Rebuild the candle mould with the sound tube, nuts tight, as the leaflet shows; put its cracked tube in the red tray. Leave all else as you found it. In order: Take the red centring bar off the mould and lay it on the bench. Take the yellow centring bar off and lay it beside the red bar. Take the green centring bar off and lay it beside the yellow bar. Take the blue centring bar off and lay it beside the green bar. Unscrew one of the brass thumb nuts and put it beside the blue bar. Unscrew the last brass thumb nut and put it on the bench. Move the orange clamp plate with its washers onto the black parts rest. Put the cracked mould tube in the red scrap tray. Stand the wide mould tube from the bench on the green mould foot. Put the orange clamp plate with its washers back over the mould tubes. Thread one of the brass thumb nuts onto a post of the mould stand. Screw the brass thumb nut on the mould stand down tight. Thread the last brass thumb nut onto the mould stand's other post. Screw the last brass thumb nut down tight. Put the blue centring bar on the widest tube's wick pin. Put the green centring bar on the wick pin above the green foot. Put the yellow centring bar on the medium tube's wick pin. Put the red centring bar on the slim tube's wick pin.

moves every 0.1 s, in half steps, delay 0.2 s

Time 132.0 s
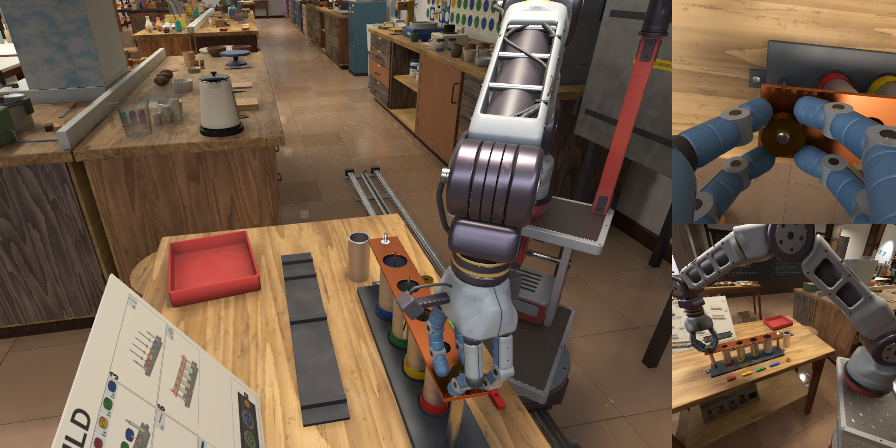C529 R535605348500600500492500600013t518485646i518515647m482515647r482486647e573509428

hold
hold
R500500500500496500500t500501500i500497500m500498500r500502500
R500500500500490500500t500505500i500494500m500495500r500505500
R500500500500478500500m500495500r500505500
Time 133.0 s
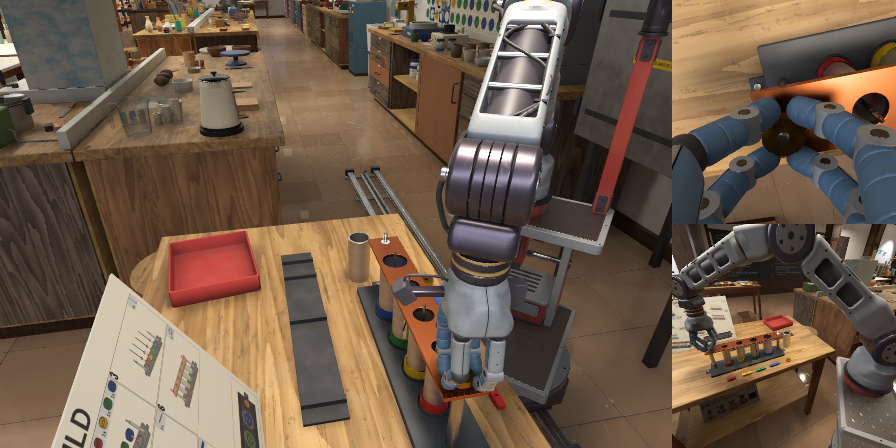C529 R535605348500600500491500600003t519491647i518510647m482508647r482489647e573509428

R500500500500382500500t500510496i500484493m500486493r500516493
R500500500498382499500i500485493
R500500500498382499500
R500498500500382500500t499507497i500485493m500488494r500514494
R500498500500382500500m500488494
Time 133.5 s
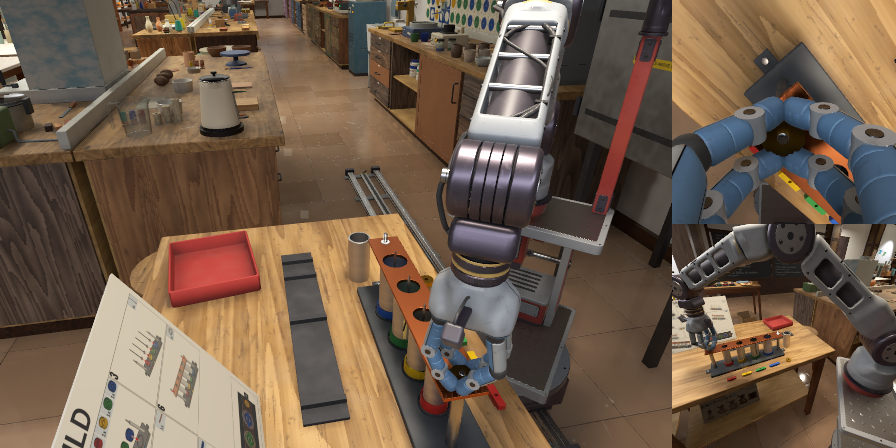C529 R535606348500600500408500540000t519495645i518506646m482505645r482493646e573510428

R500500500500382500500
R502500501500382500500
R502498501500382500500
R500498500500382500500
R500500500500382500500
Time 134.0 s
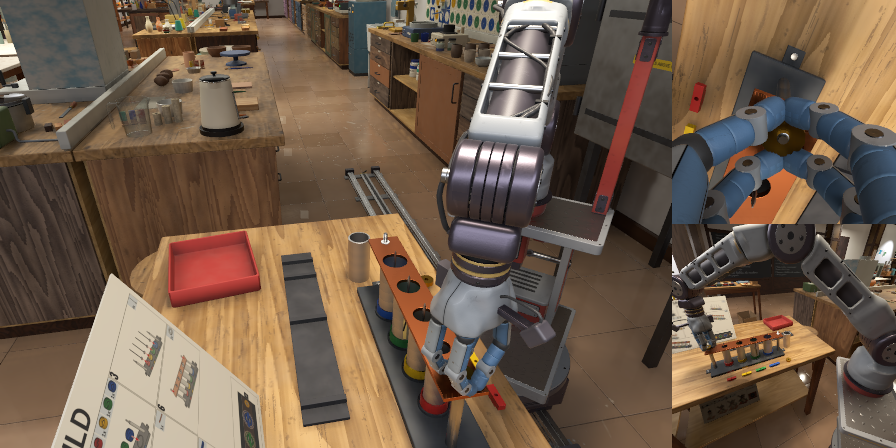C529 R535606348500600500423500437000t519495645i518506646m482505645r482494646e573510428

R502500501500382500500
R502498501500382500500
R500498500500382500500
R499500502500382500500
R499500502500382500500
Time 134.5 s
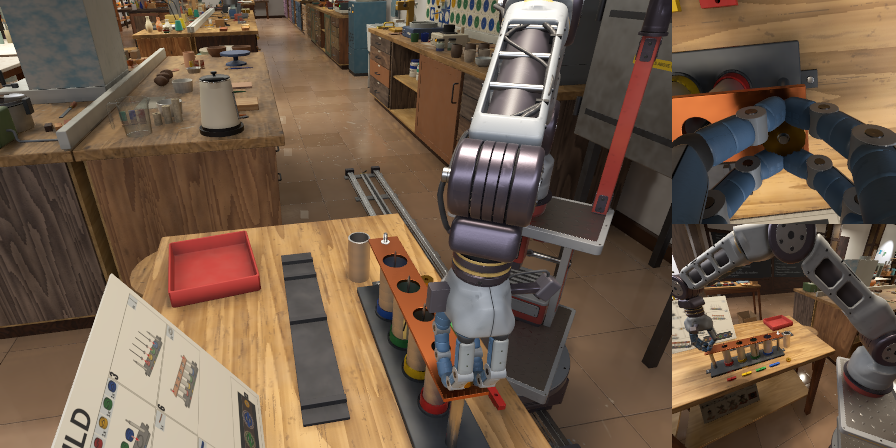C529 R535605348500600500531500405000t519495645i518506646m482505645r482494646e573509428

R500498500500382500500
R500500500500382500500
R499500502500382500500
R499498502500382500500
R499498502500382500500
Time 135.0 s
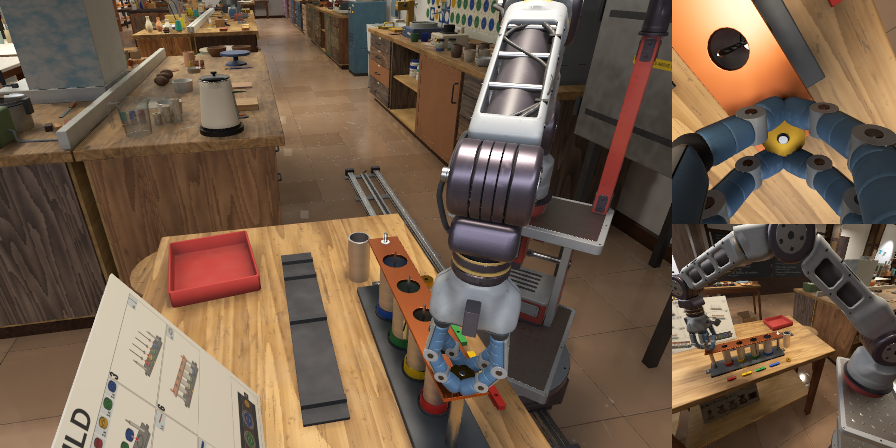C529 R535605348500600499596500474000t519495645i518506646m482505645r482494646e573509428

R500500500500382500500
R500500500499390502500
R500498500499430502500
R498500499500474500500
R498500499t499506497i500487494m500490495r500512494
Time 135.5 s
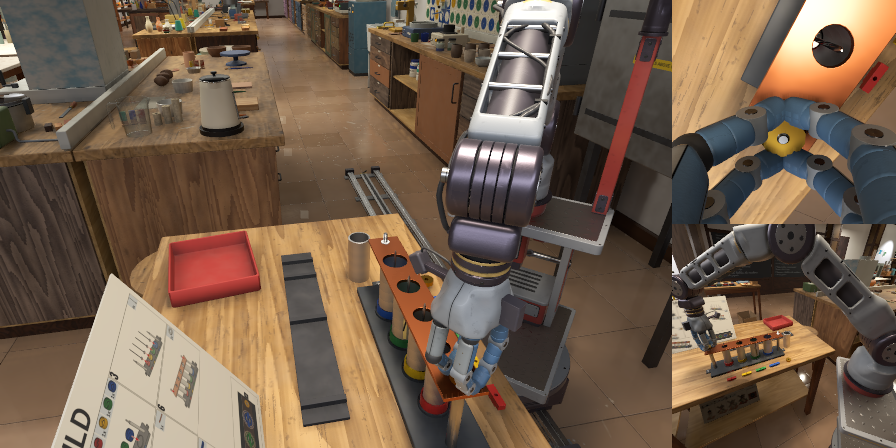C529 R535605348500600500569500572000t519495645i518506646m482505645r482494646e573509428

Rt499505498i500489495m500491496r500510495
Ri500488495r500511495
R500500500500504500500t499502499i500493497m500495498r500506497
R500500500500510500500t499495500i500501499m500503500r500498499
R500500500500522500500t499491501i500508500m500509501r500492501
R498500499500538500500t499491501i500509500m500509501r500492501
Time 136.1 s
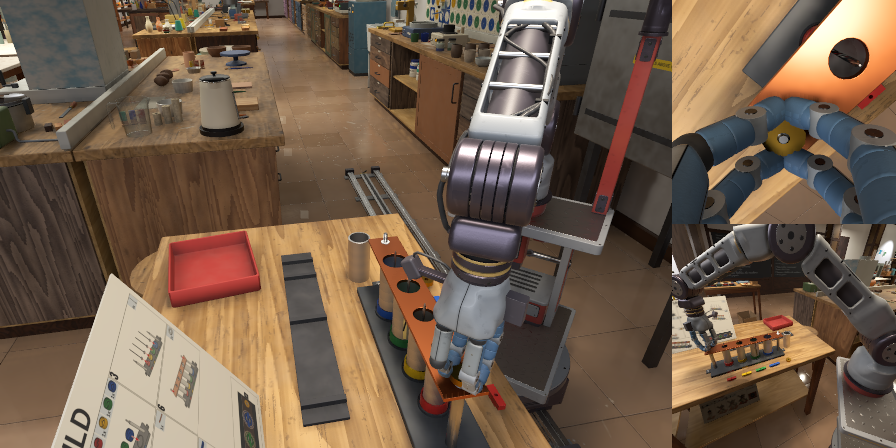C529 R535605348500600500561500579000t519495646i518506647m482505646r482494646e573509428

R500500500500570500500t499493501i500509501m500509501r500492501
R500500500500600500500t500498500i500506500m500505500r500494500
R500500500500614500500i500502500m500501500r500498500
R500500500500618500500t500501500i500499500m500499500r500501500
R500500500500618500500
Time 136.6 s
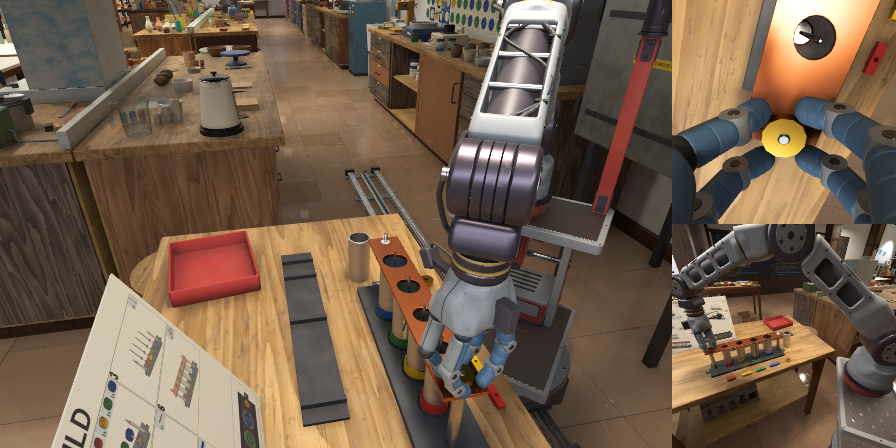C529 R535605348500600500596500529016t518485647i518516646m482516647r482484646e573509428

R500500500500618500500
R500500500500618500500i500499500
R500500500500618500500
R500500500500618500500
R500500500501618498500
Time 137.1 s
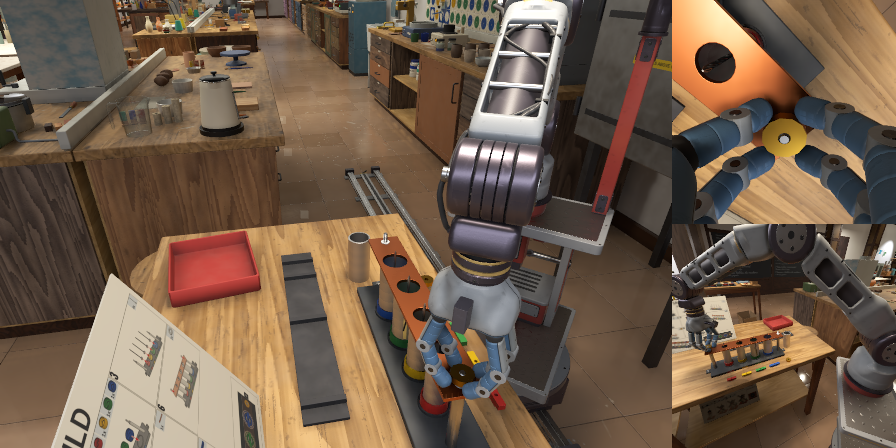C529 R535605348500600500569500428013t518485647i518515647m482515647r482485646e573509428

R500500500501618498500
R500500500500618500500
R500500500500618500500
R500500500500618500500
R500500500500618500500
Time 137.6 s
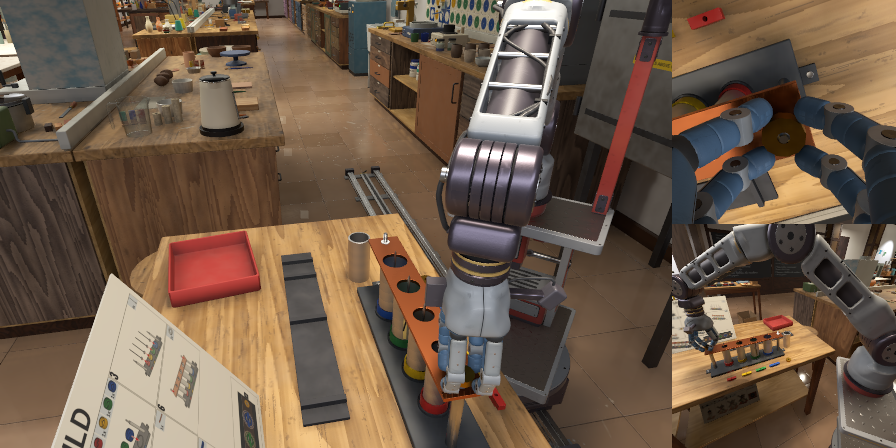C529 R535605348500600500478500402013t518485647i518515647m482515647r482486646e573510428

R500500500500618500500
R500500500500618500500
R500500500500616500500
R500500500500616500500
R500500500500618500500
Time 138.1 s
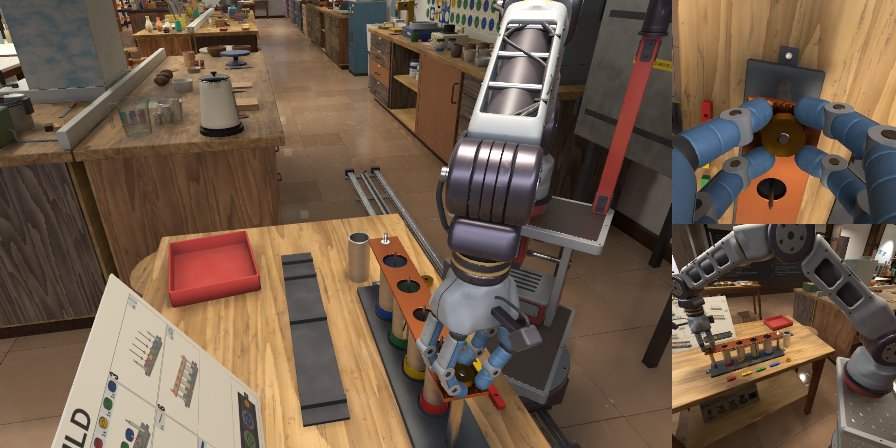C529 R535605348500600500403500475013t518485647i518515647m482515647r482486646e573509428

R500500500502618501500
R500500500502618501500
R500500500500618500500
R500500500500618500500
R500500500500618500500
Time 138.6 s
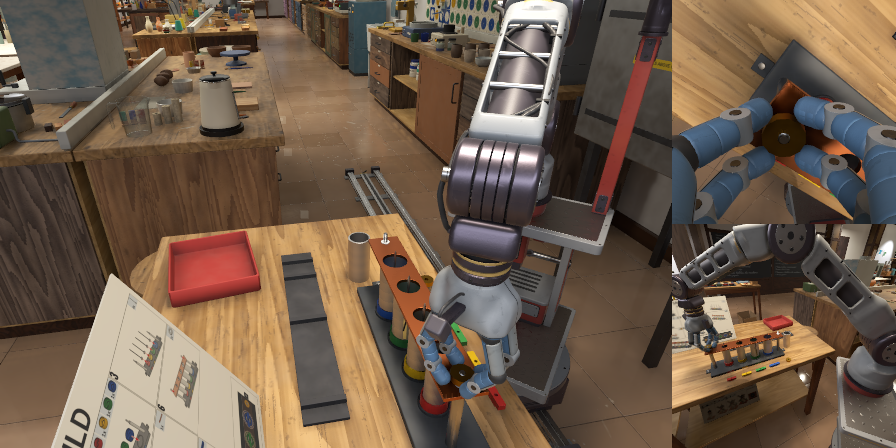C529 R535605348500600500433500574013t518485647i518515647m482515647r482486646e573510428

R500500500500610500500
R502500501500570500500
R500500500
R500500500500504500500
hold
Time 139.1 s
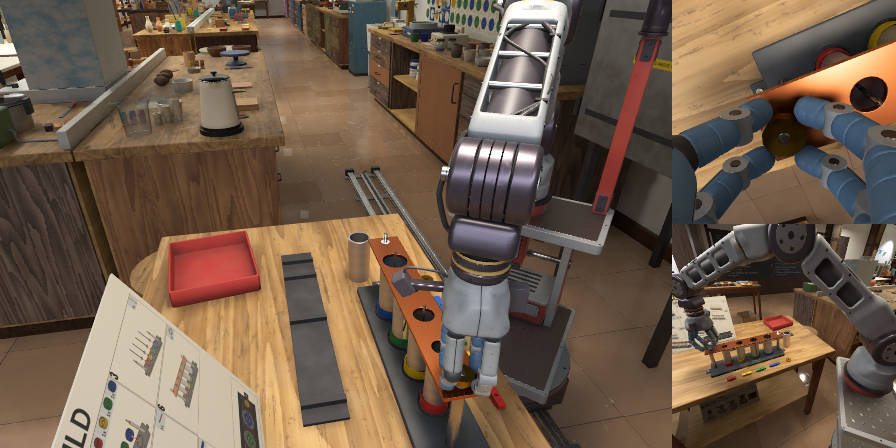C529 R535605348500600500522500598013t518485647i518515647m482515647r482486646e573509428

hold
R500500500500496500500t500502500i500498500m500498500r500501500
R500500500500490500500t500505500i500495500m500495500r500505500
R500500500500478500500t500505500m500495500
R500500500500462500500t500505500i500495500m500495500r500505500
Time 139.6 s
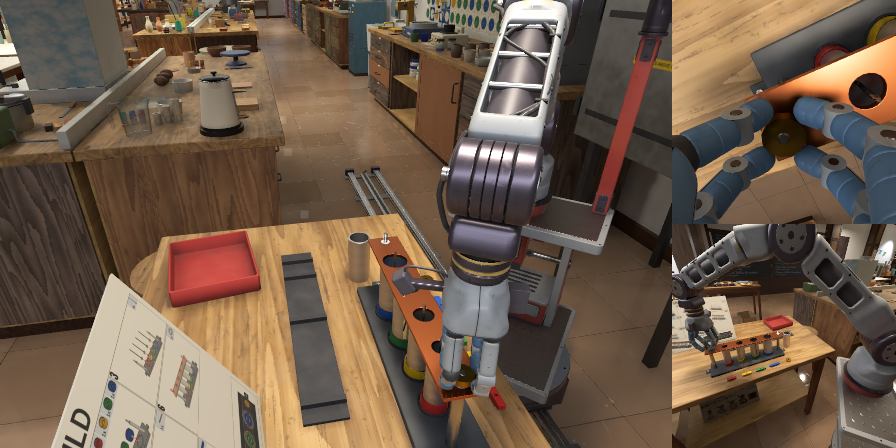C529 R535605348500600500521500598011t518487647i518514647m482514647r482486646e573509428

R500500500500430500500t501500500i500500499m500495500r500499500
R500500500500400500500t500501499i500497499m500498499r500503499
R500500500500386500500t500505498i500492497m500493497r500509497
R500500500500382500500t499509496i500486494m500489494r500514494
R500500500500382500500t500511495i500485493m500487493r500515493
